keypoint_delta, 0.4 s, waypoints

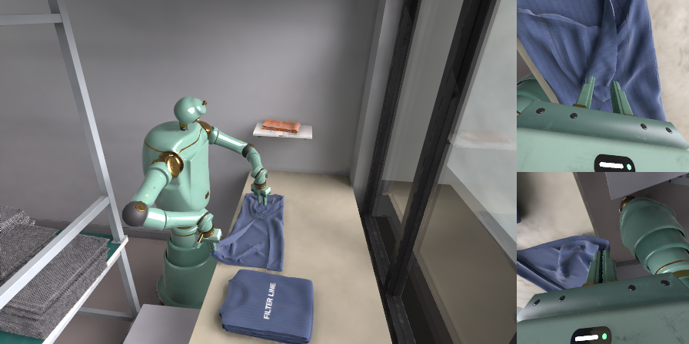R -208 994 1107, 12 97 21, -98 8 19, 3. L 29 994 1501, 10 99 13, 77 1 -64, 30. Base. Camera 1877, 0 47 88, 100 -1 0

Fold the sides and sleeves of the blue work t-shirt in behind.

R539489491488504498479501498 L500500500 B500500500
